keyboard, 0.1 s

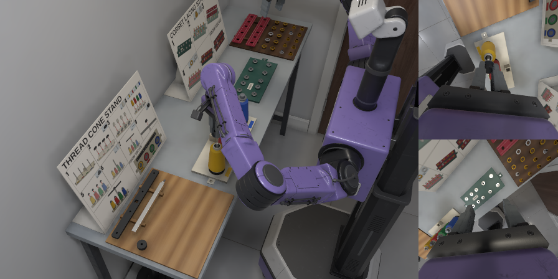R 225 820 1367, -11 99 14, 79 0 61, 64. L 20 929 862, 0 100 0, -62 0 79, 17. Base. Camera 1131, 0 75 66, 100 0 0

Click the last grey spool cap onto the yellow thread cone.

L> x6
